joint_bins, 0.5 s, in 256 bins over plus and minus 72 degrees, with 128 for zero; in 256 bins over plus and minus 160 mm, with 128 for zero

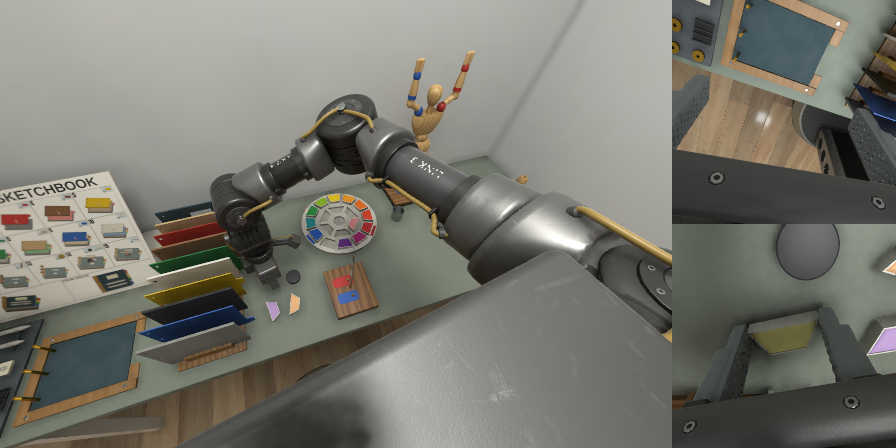R joints 85 -3 -111 89 -70 -5 87, 454 5 23, 0 0 -100, -100 -8 0, 53. L joints -29 136 22 111 -60 31 140, 456 440 310, 0 0 -100, 0 -100 0, 110. Torso joints 693. Base. Head -25 53. Camera 117 -31 640, 54 -25 -80, -42 -91 0

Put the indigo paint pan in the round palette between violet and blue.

141 145 123 137 133 137 85 113 129 128 128 128 127 129 128 255 125 128 128 128 128 128
